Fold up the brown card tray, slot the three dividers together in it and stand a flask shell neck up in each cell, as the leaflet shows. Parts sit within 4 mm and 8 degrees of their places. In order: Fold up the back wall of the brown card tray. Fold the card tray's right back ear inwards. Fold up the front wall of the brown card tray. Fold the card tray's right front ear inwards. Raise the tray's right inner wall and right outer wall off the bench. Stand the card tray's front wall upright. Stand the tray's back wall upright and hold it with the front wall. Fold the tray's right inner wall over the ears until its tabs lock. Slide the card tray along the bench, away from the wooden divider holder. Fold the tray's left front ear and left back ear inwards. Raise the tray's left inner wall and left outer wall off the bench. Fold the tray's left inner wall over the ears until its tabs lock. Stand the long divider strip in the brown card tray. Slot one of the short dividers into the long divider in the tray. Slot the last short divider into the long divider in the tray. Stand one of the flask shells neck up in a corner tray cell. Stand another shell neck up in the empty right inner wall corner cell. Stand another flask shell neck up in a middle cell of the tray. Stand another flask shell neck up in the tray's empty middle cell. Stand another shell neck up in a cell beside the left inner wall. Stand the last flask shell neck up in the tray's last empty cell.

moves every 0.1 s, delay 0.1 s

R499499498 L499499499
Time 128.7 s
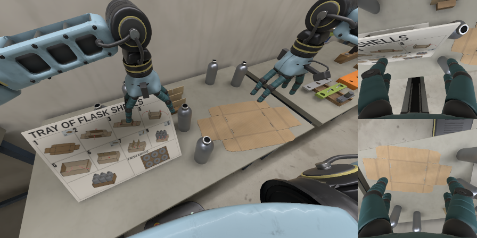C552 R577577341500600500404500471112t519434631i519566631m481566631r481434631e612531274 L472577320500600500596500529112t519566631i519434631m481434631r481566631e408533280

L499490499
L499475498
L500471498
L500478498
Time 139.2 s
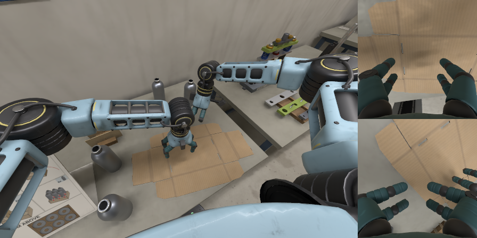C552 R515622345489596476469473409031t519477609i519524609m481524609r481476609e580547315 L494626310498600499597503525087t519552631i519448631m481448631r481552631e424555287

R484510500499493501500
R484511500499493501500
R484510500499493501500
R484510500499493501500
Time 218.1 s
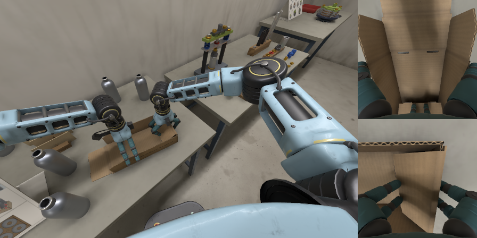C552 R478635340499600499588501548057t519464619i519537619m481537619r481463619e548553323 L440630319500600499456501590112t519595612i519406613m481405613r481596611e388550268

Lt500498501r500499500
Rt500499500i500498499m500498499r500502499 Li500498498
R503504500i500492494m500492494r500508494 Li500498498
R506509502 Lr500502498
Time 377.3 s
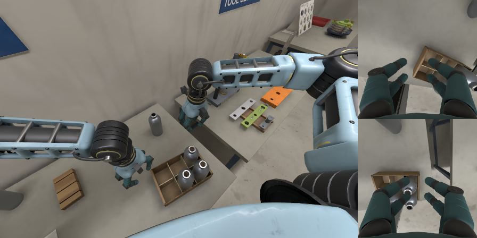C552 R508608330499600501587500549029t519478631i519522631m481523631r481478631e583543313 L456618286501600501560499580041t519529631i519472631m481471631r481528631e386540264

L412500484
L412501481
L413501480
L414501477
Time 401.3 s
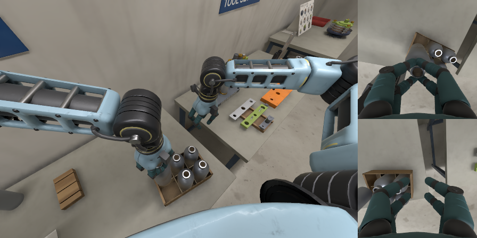C552 R517608333499600501587500549029t519478631i519522631m481523631r481478631e590544309 L481596283500600501560499580000t520503630i519492630m481496630r481507630e405525275

hold
L504501492
hold
hold
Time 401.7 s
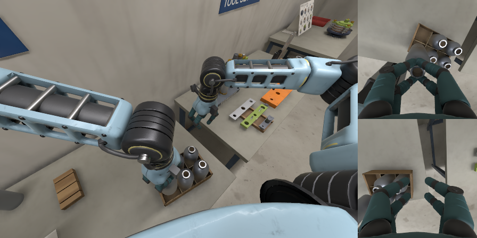C552 R517608333499600501587500549029t519478631i519522631m481523631r481478631e590544309 L485596278500600501560500580000t520503630i519492630m481496630r481507630e410523276

hold
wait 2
L500499499
L500499500
hold
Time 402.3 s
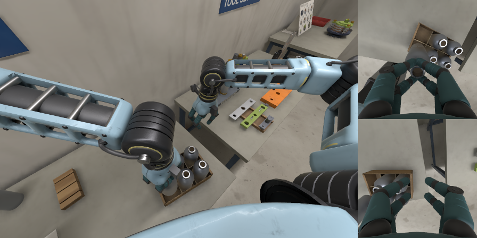C552 R517608333499600501587500549029t519478631i519522631m481523631r481478631e590544309 L485597278500600500560500580000t520503630i519492630m481496630r481507630e410523277

hold
hold
L500511499e503501502
L500523499
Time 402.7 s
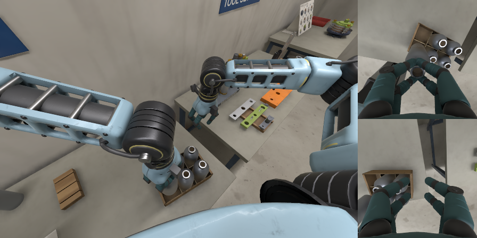C552 R517608333499600501587500549029t519478631i519522631m481523631r481478631e590544309 L485597278500600500560500580000t520503630i519492630m481496630r481507630e411523277

L500534499
L500536499
L499531499
L499523498
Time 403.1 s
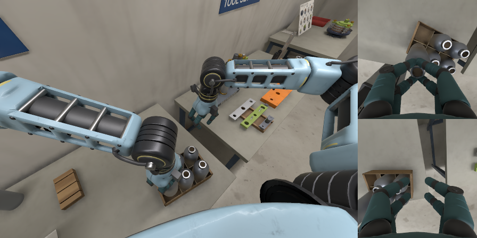C552 R517608333499600501587500549029t519478631i519522631m481523631r481478631e590544309 L485607278500600500560500580000t520503630i519492630m481496630r481507630e413526279

L498514495
L497507491
L497503491
L498502494
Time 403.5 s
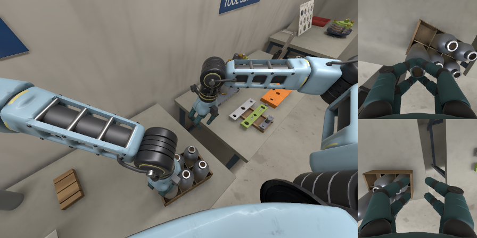C552 R517608333499600501587500549029t519478631i519522631m481523631r481478631e590544309 L485612277500600500560500580000t520503630i519492630m481496630r481507630e414529280

L499504497
L500509499
L500519501
L500529502
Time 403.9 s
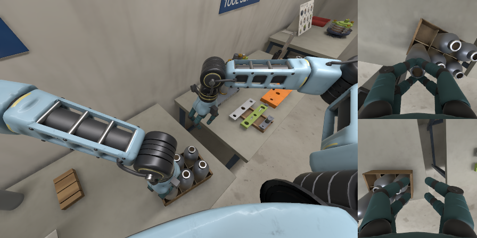C552 R517608333499600501587500549029t519478631i519522631m481523631r481478631e590544309 L485614276500600500560500580000t520503630i519492630m481496630r481507630e414529281

L500535502
L500535501
L500528500
L499520499
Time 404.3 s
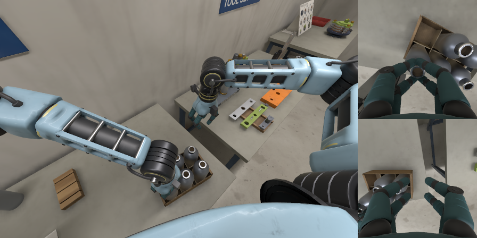C552 R517608333499600501587500549029t519478631i519522631m481523631r481478631e590544309 L485625277500600500560500580000t520503630i519492630m481496630r481507630e417534283

L499511499
L499505499
hold
hold
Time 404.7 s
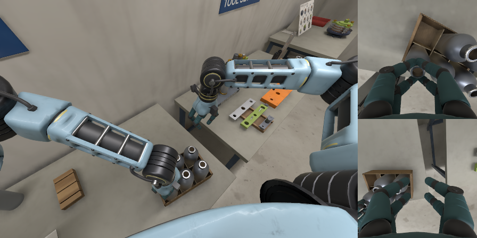C552 R517608333499600501587500549029t519478631i519522631m481523631r481478631e590544309 L485629277500600500560500580000t520503630i519492630m481496630r481507630e418537284

L499501499m500514493
Lt499499498i500505497m500506496r500494496
Lt499514501i500491501m500489500r500510500
Lt499522501i500481502m500477501r500520501
Lt499524501i500481502m500476501r500521501
Lt499517500i500486501m500483501r500516501
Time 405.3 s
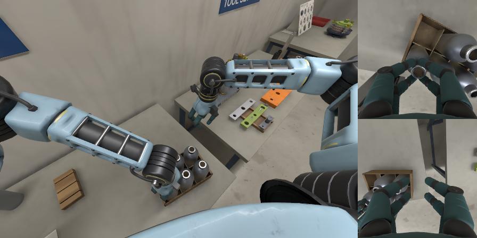C552 R517608333499600501587500549029t519478631i519522631m481523631r481478631e590544309 L485630277500600500560500580012t519514631i519486630m481488630r481514630e418537285

Lt500507500r500507500
Lt500501500
Lm500499500
hold
hold
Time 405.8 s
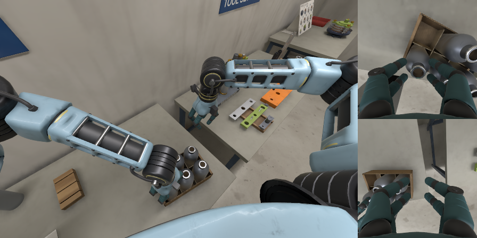C552 R517608333499600501587500549029t519478631i519522631m481523631r481478631e590544309 L485630277500600500560500580041t518529631i519472631m481472631r481529631e418537285

hold
L500498499
L500494499
L500487498
L499476498
L495467499
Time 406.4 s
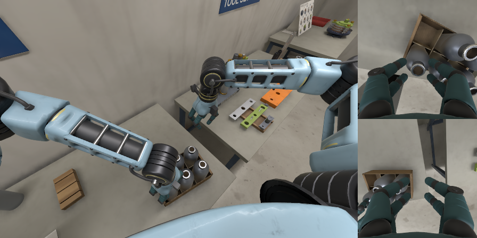C552 R517608333499600501587500549029t519478631i519522631m481523631r481478631e590544309 L485627277500600500560500580041t518529631i519472631m481472631r481529631e418537284

L477464503e469477482
L455467507
L434477509
L421488510
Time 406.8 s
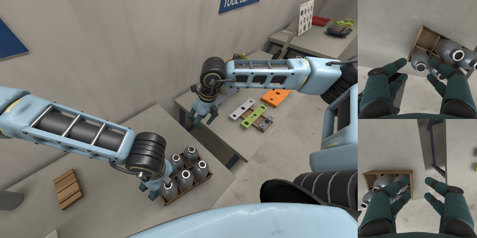C552 R517608333499600501587500549029t519478631i519522631m481523631r481478631e589544309 L477617279501600501560499580041t518529631i519472631m481472631r481529631e409530279

L415496509
L414499508500500501500
L414500506
L415499504
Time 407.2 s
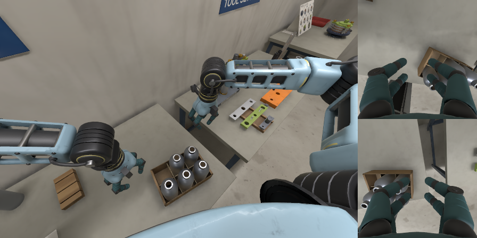C552 R517608333499600501587500549029t519478631i519522631m481523631r481478631e590544309 L451615282502600501560499580041t518529631i519472631m481472631r481529631e386530261

L414500503e458533417
L414500501e469540419
L412501499
L412501497
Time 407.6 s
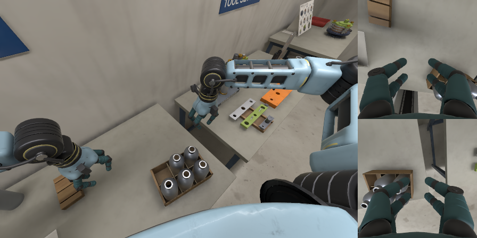C552 R517608333499600501587500549029t519478631i519522631m481523631r481478631e590544309 L423614284502600501560498580041t518529631i519472631m481472631r481529631e371540234

L412501496
L413501495
L414501493
L413501491
